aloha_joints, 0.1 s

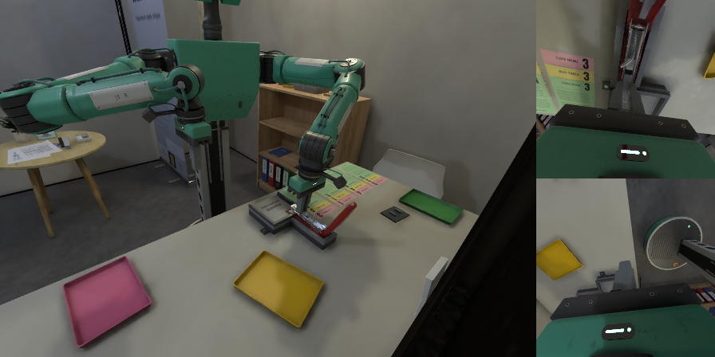R joints 77 48 -71 115 86 -102 144, 521 -213 1073, 0 0 -100, -98 -20 0, 0. L joints 92 17 -115 77 103 -69 67, 643 63 924, -9 -2 -100, 19 -98 0, 12. Torso joints 708. Base. Camera 1116 -330 1361, -76 43 -49, 48 88 4
[1.611, 0.291, -2.004, 1.340, 1.803, -1.199, 1.172, 0.11, 1.343, 0.835, -1.247, 2.010, 1.493, -1.773, 2.511, 0.00, 0.708, 0.000, 0.000, 0.000]

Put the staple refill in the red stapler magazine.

[1.611, 0.290, -2.003, 1.341, 1.803, -1.199, 1.173, 0.00, 1.343, 0.834, -1.247, 2.009, 1.493, -1.773, 2.511, 0.00, 0.708, 0.000, 0.000, 0.000]
